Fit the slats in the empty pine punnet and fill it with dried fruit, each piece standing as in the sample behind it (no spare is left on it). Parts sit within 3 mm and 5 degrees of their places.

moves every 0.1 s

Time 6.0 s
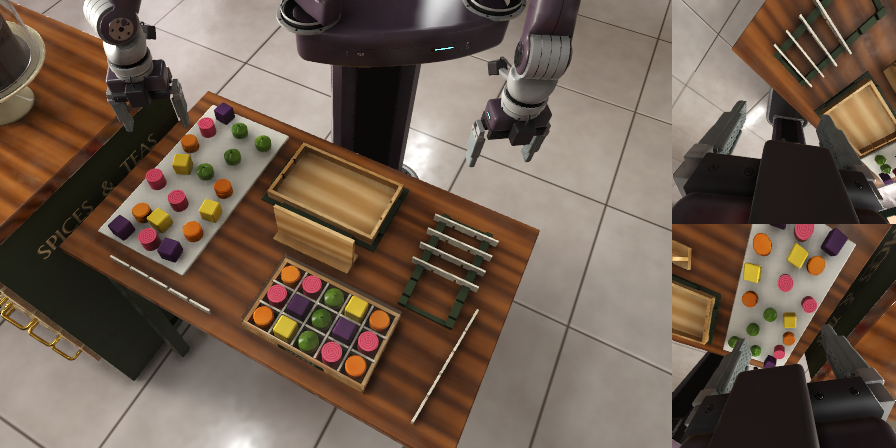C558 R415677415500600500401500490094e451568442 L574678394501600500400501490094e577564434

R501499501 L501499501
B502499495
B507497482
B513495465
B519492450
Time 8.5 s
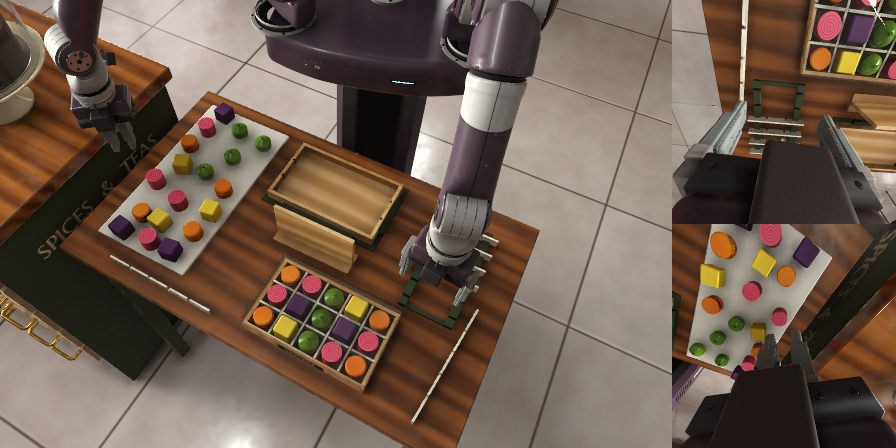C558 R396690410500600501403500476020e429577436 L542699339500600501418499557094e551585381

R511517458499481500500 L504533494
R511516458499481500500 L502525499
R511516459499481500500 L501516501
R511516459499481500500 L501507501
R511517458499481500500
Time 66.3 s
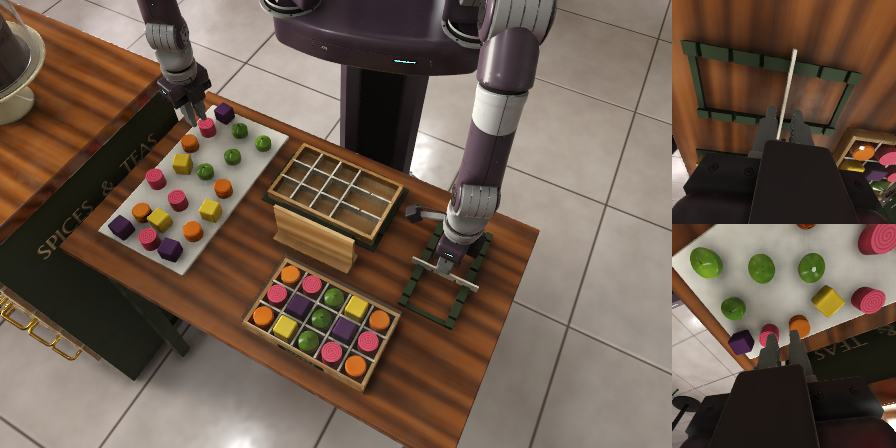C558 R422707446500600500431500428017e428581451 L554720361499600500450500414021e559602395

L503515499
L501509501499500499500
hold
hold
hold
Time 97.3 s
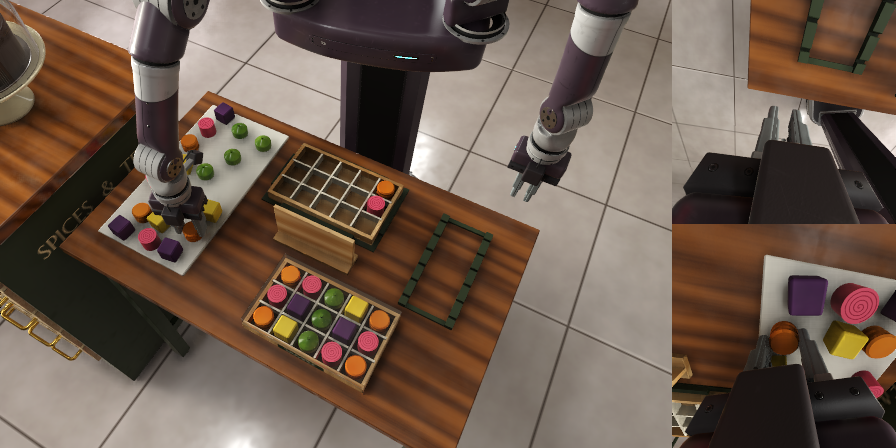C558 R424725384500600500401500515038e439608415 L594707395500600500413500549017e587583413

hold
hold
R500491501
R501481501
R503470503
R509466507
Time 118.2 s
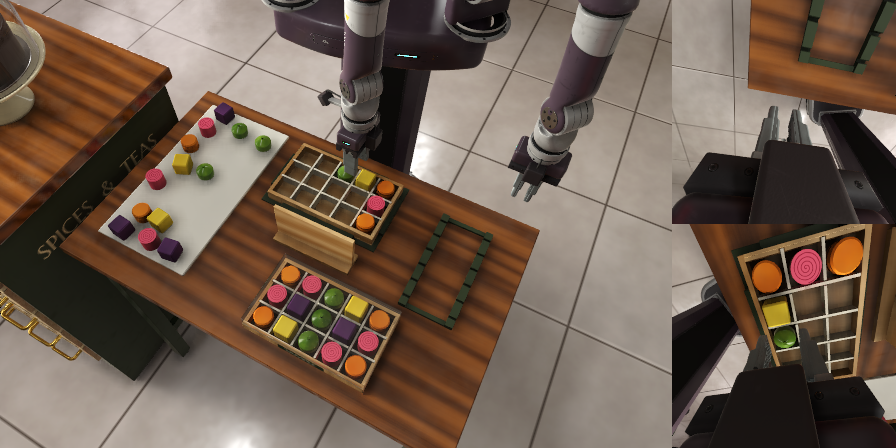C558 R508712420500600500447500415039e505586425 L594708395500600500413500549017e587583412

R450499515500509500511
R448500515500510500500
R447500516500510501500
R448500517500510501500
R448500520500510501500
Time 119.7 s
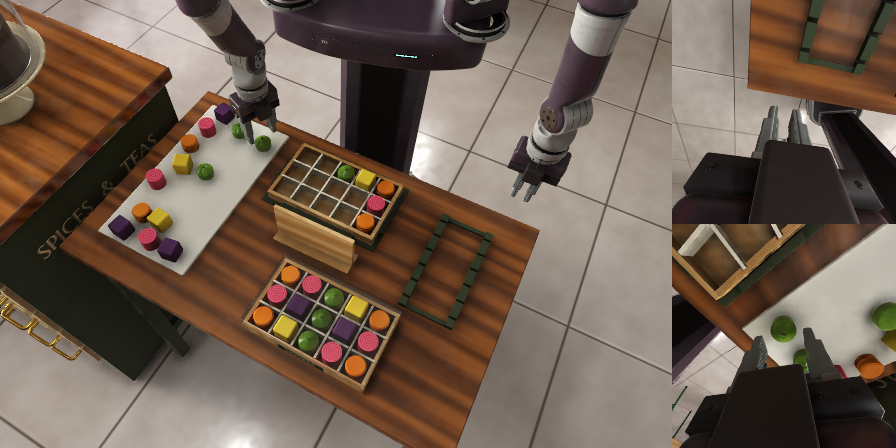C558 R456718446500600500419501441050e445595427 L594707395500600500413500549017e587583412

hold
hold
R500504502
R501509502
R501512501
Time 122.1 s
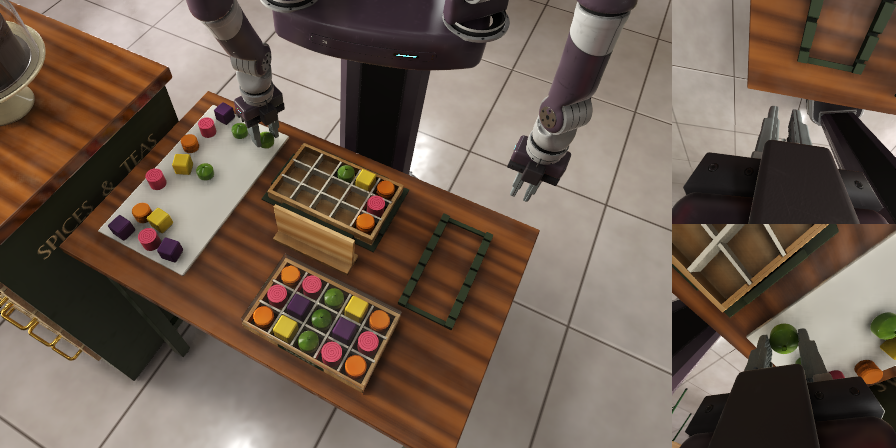C558 R460717442500600500419500441037e453593424 L594707395500600500413500549017e587583412

R530494466500502500500
R532498463500502499500
R533499462500503499500
R533499461
R532499462499502499500
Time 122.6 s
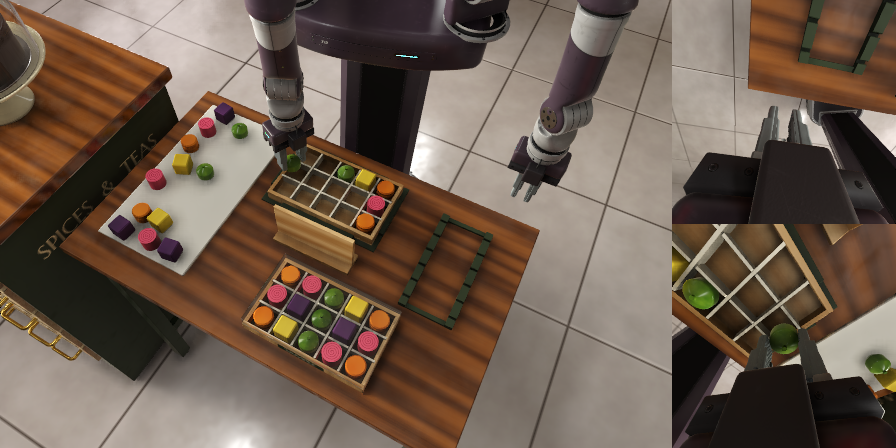C558 R477716422499600500417500445037e477589419 L594707395500600500413500549017e587583412

R531499463499502499500
R529499464500502499500
R525501469500502499500
R521502475499502500500
R514504483
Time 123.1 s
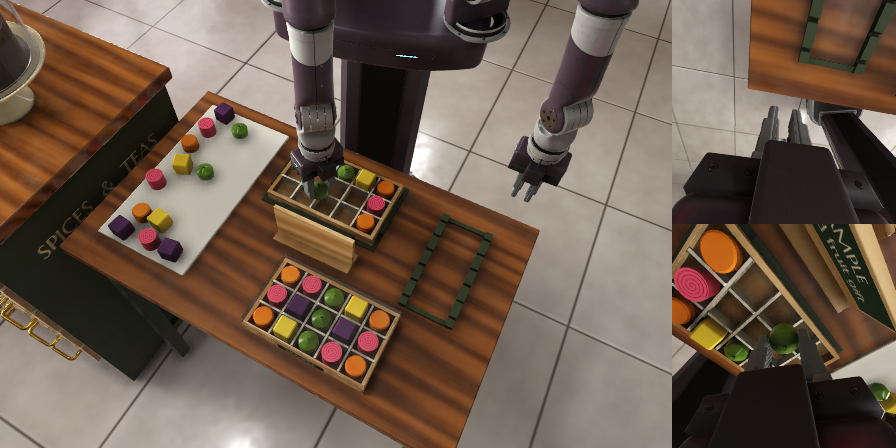C558 R491717404500600501414500448037e488591417 L594707395500600500413500549017e587583413

R508505491
R503504497
hold
hold
hold
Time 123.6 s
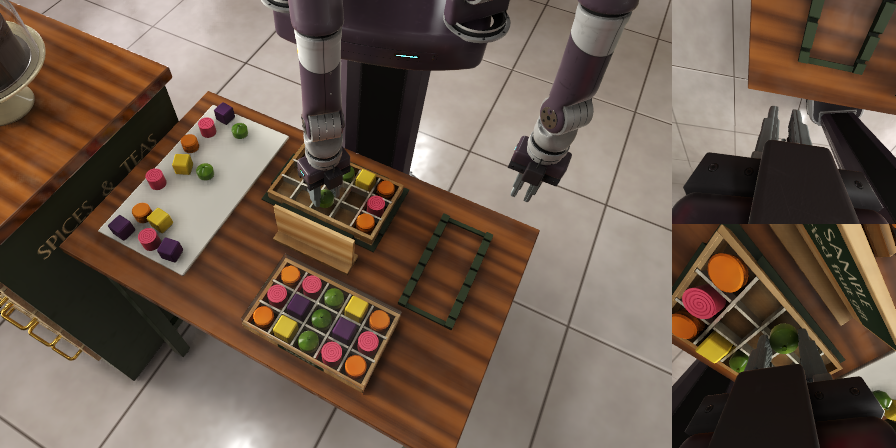C558 R494718401500600500414500448037e490593416 L594707395500600500413500549017e587583413

R499504501
R499509501
R499512502
R499512502
R500509501
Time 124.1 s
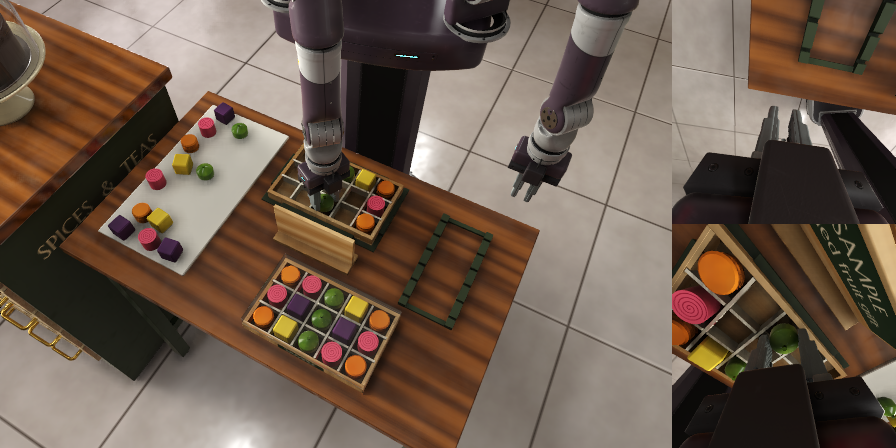C558 R494723402500600500414500448037e490598414 L594707395500600500413500549017e587583413

R500506501
hold
hold
hold
hold
R499500501500500500504
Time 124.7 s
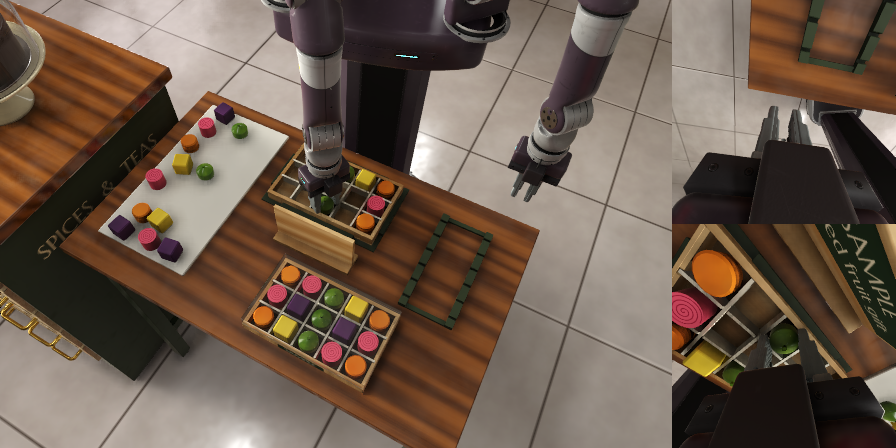C558 R494725402500600500414500448037e490600414 L594707395500600500413500549017e587583413

hold
hold
hold
R499498500
R499491500
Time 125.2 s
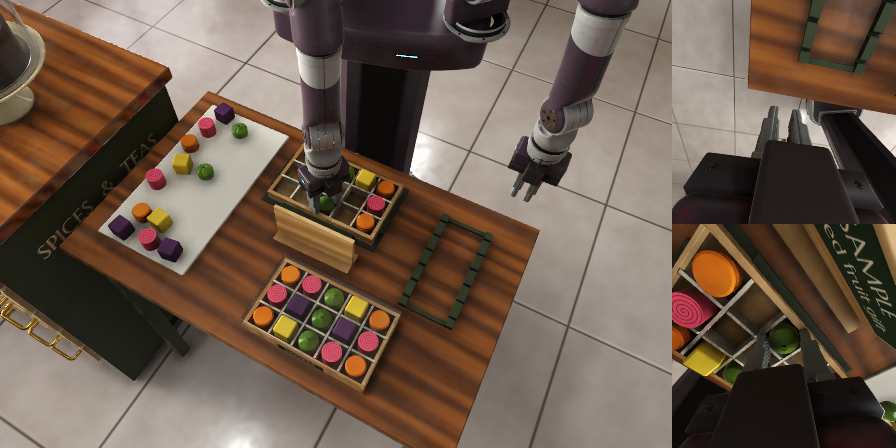C558 R494724402500600500414500448041e490599414 L594708395500600500413500549017e587583413

R499481501
R499472502
R496467504500501500500
R486475512500502500500
R476487519500504500500
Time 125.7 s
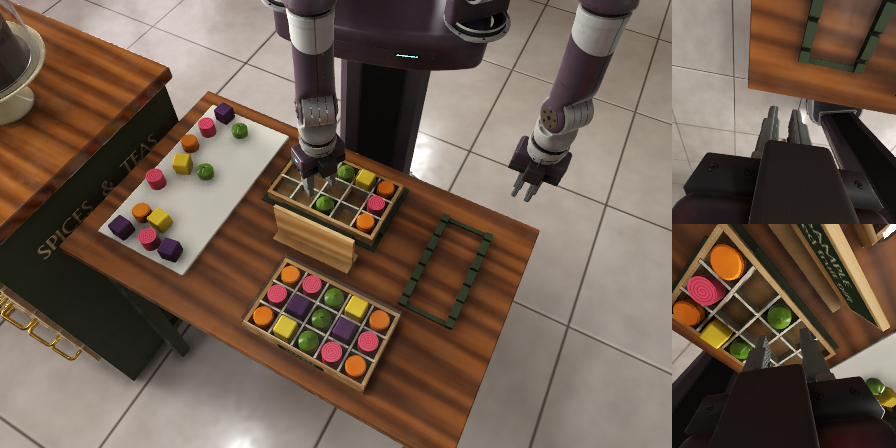C558 R490711405500600499413500450041e487587419 L594707395500600500413500549017e587583413

R465495527501506500500
R458499532501507500508e467495500 Le500500501
R457500534500507500500e463497500 Le500500502
R456500535500507500500
R456500536500508500500
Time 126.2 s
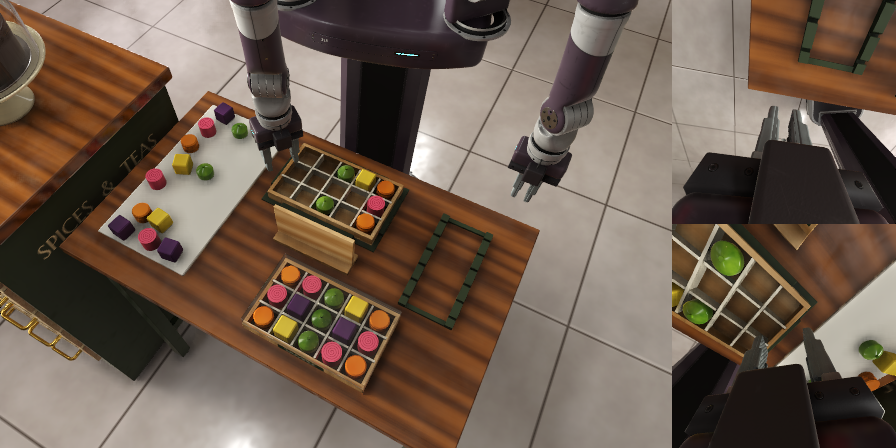C558 R468711422501600499408501462049e469584421 L594707395500600500413500549017e587583413

R456500536501508501500
R456500535501507501500
R456499535500507501500
R457500536500508501500
R456500535501508502500
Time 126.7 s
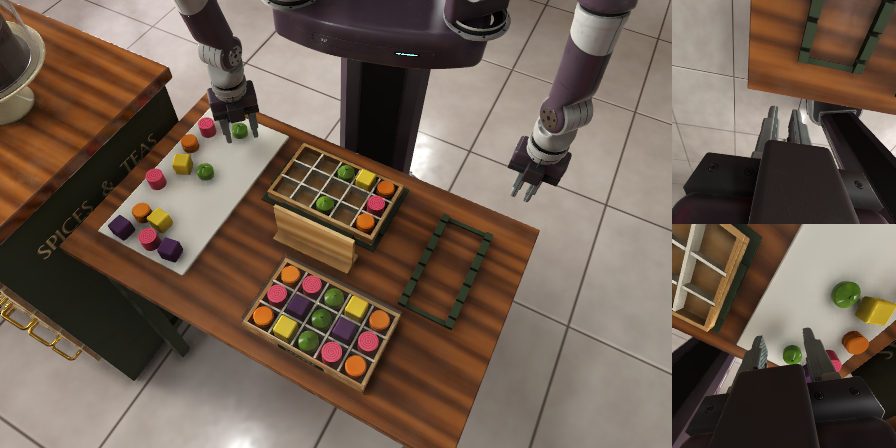C558 R445711440501600499403501475049e441585433 L594707395500600500413500549017e587583413

R456500536501508501500
R457500535501507501500
R460500533501507501500
R465501529501506501500
R475509521501505502500
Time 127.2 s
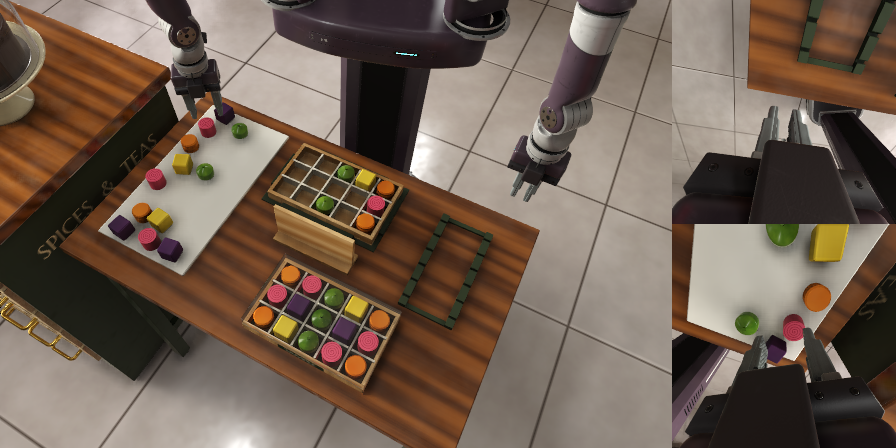C558 R424712457501600499401501487049e421585455 L594707396500600500413500549017e587583413

R485517513
R493517505500501501500
R497514501
R500508501
hold
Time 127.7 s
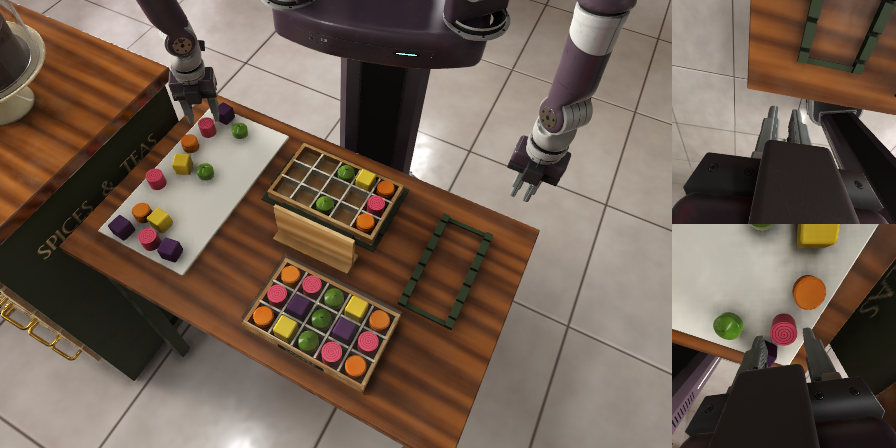C558 R421719459500600500401500489049e416592457 L594707395500600500413500549017e587583413

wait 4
R500499500
hold
hold
hold
R501507500 Le498503505
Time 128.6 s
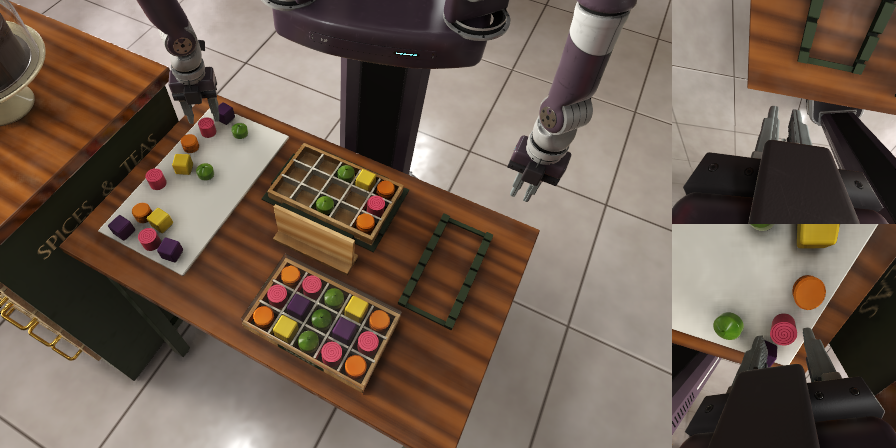C558 R421719458500600500401500489049e416592457 L594707395500600500413500549017e587583413

R501514499
R501514500
R500511500
hold
hold
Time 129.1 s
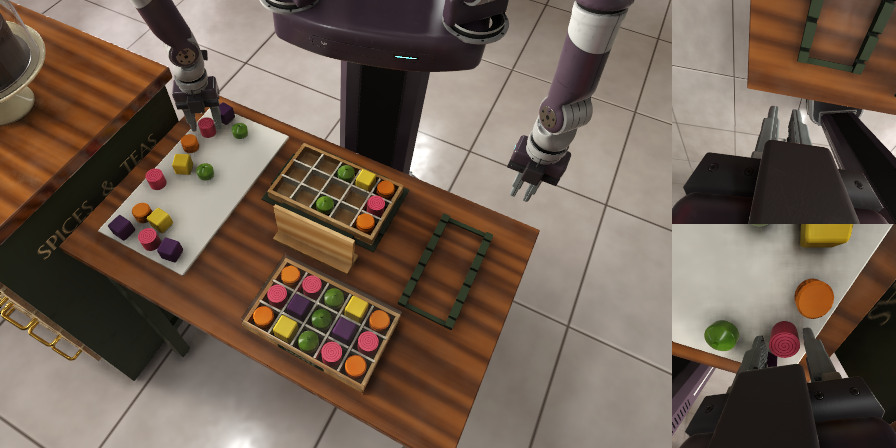C558 R422725458500600500401500489049e414599456 L594707395500600500413500549017e586584414

R500499501
R500500501500500500486
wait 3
R500500500500500500497
hold
hold
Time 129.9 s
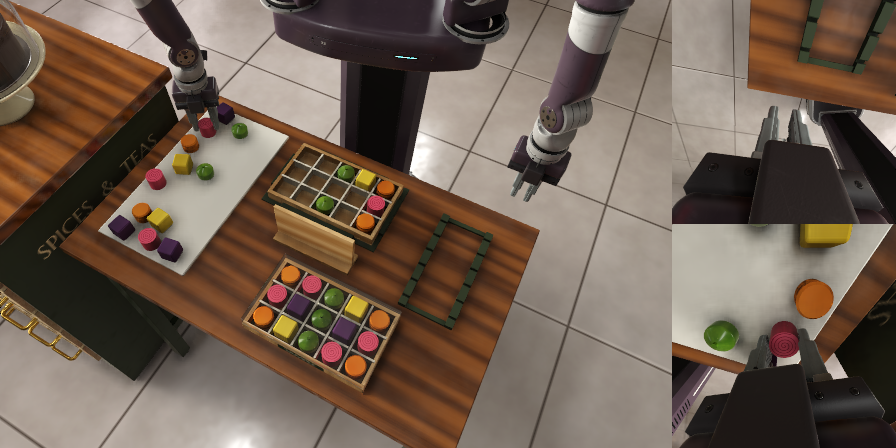C558 R421725458500600500401500489037e414599456 L594707395500600500413500549017e586584414

hold
R501491501
R501480501
R501471500
R504467497500499500500
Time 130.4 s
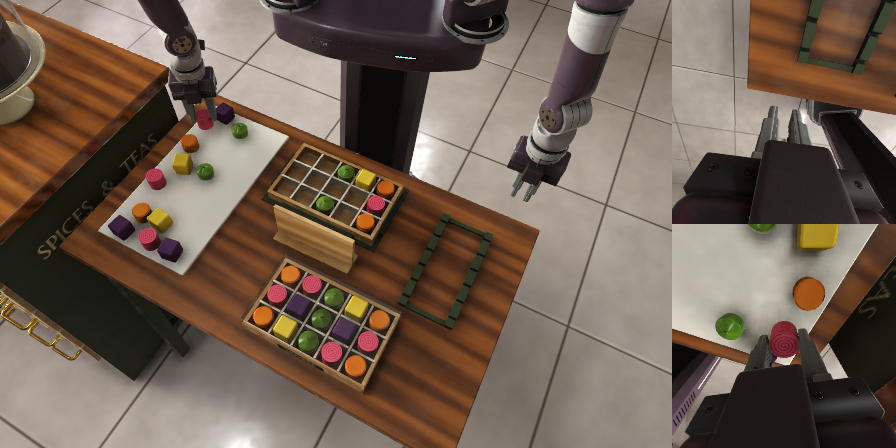C558 R422716458500600500401500489037e417591457 L594707395500600500413500549017e586584414

R514474490500498500500
R525487483500498500500
R535495475500497500500
R542498469500496499500
R545499467500495499500
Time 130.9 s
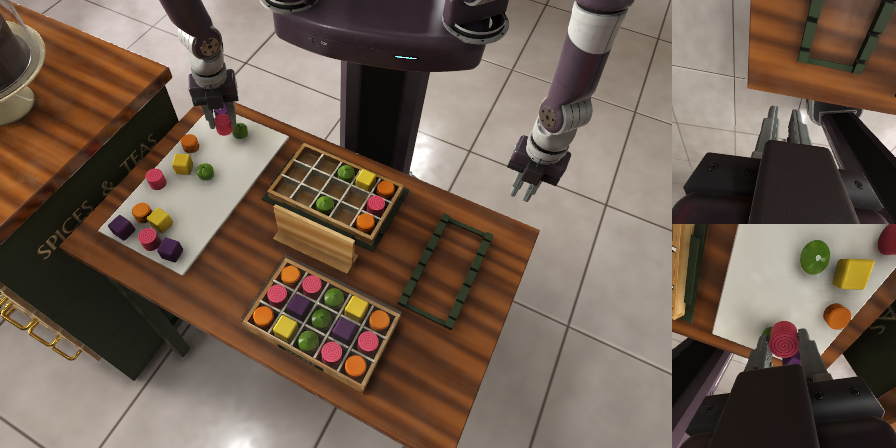C558 R438711445499600501401500483037e432584444 L594707395500600500413500549017e586584414

R546500467500495499500
R545500468499496499500
R545500468499496499500
R545499468499495499500
R544499468499495499500
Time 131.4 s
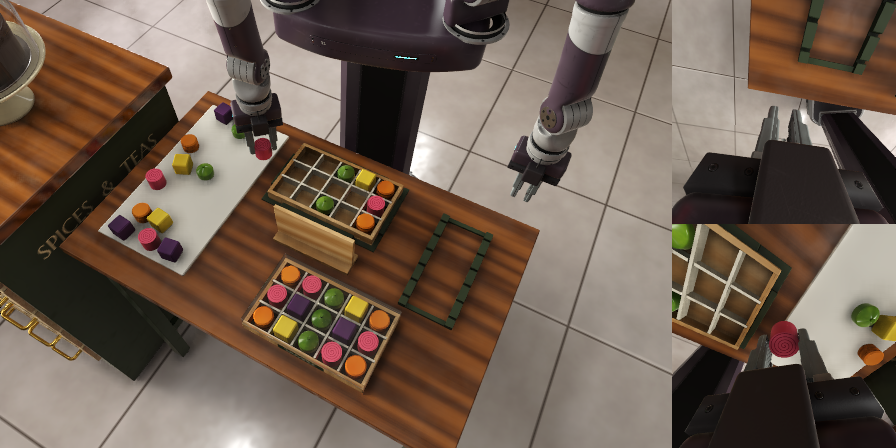C558 R462711428499600501403499475037e459584426 L594707395500600500413500549017e586584414

R544500468499496499500
R544500468499496499500
R544500468499495499500
R544499466499495499500e536504500 Le500500499
R543498466500495499500
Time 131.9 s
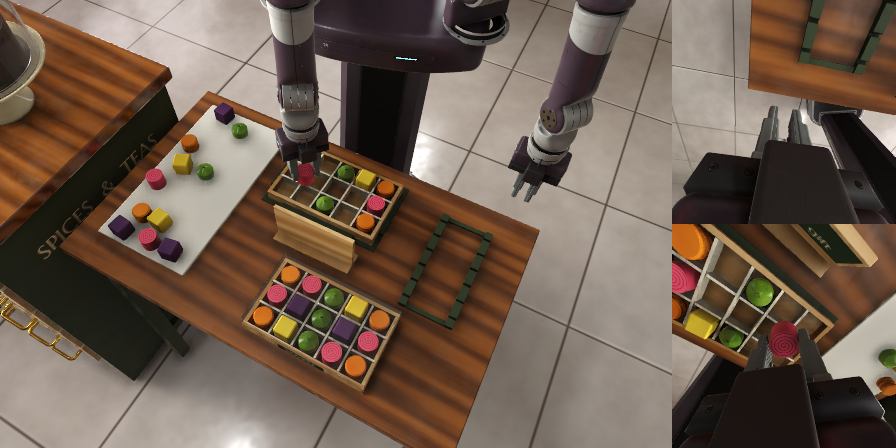C558 R485711410500600500406500467037e481585421 L594708395500600500413500549017e586584414

R544497466500495500500
R543499470499496499500
R537502473499497499500
R526509481500497499500
R516516488
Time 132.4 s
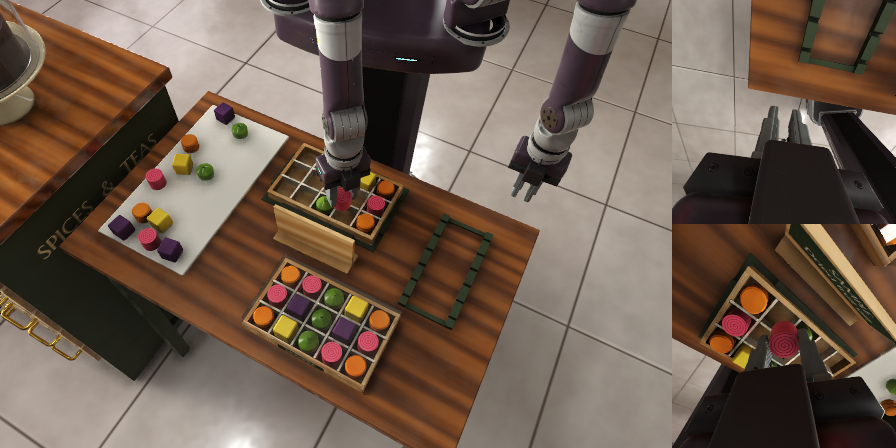C558 R503713396499600501408500461037e495590420 L594708395500600500413500549017e586584414

R508518495
R502514499
R500507501
hold
hold
hold
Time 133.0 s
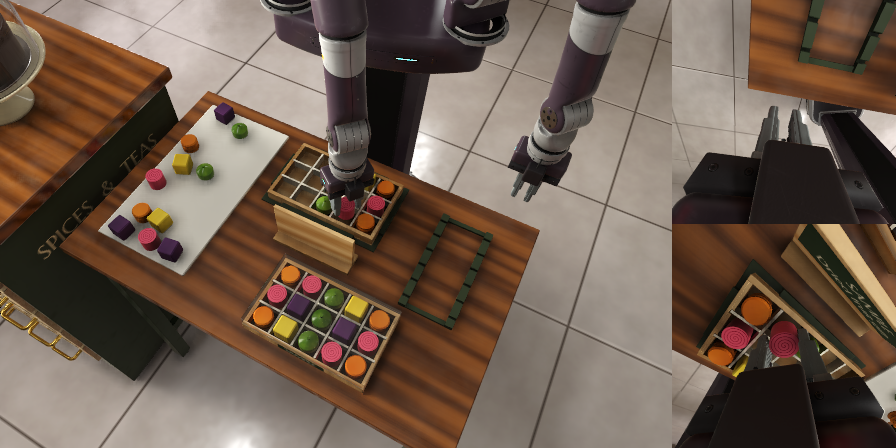C558 R505718395500600500408500460037e497596417 L594707395500600500413500549017e586584414

R499500501
hold
R499500502
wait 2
R499499501
hold
R499500501
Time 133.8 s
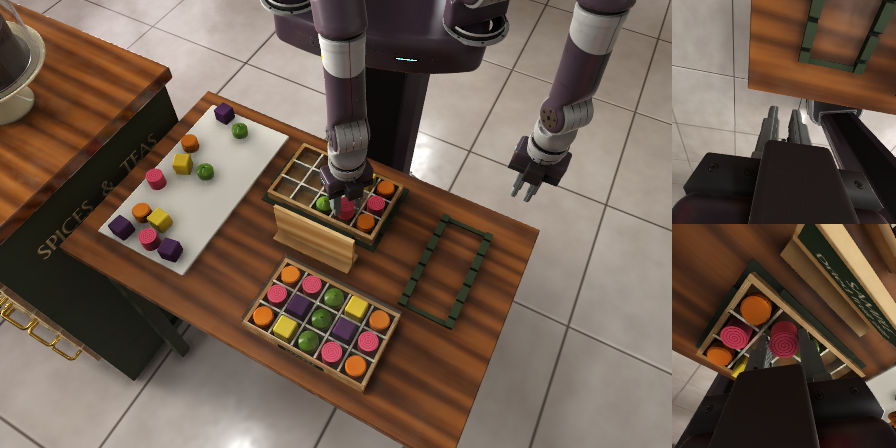C558 R505719395500600500408500460037e497596417 L594707395500600500413500549017e586584414

R499504501
R499508501
R499510501
R499511502
R499508501
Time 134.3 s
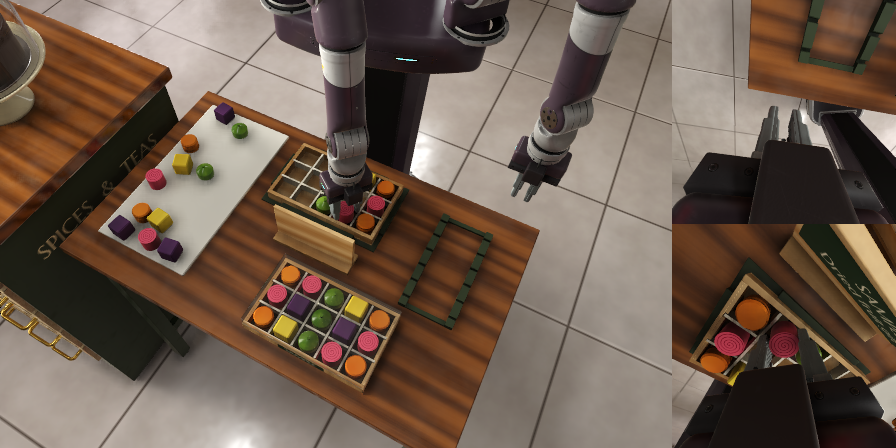C558 R504723395500600500408500460037e497600416 L594707395500600500413500549017e586584414

R499506501
hold
R500500501
hold
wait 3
R499500501500500500503
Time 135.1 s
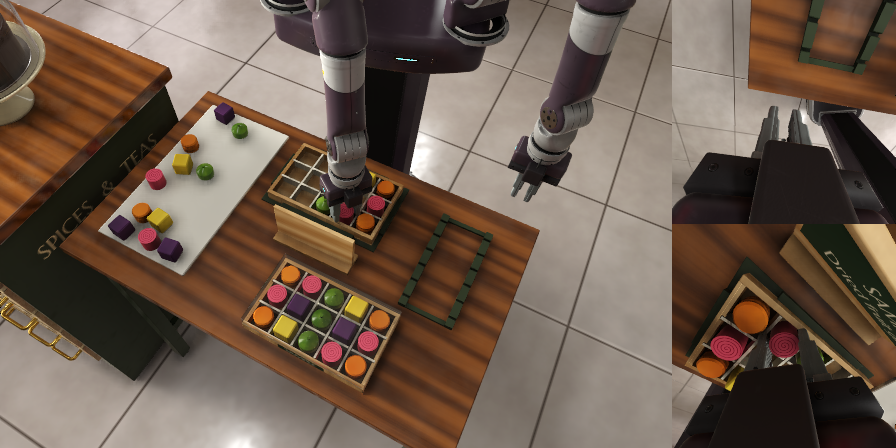C558 R504725396500600500408500460037e497602415 L594707395500600500413500549017e586584414

hold
R499495501
R500486501
R496480502
R488478505
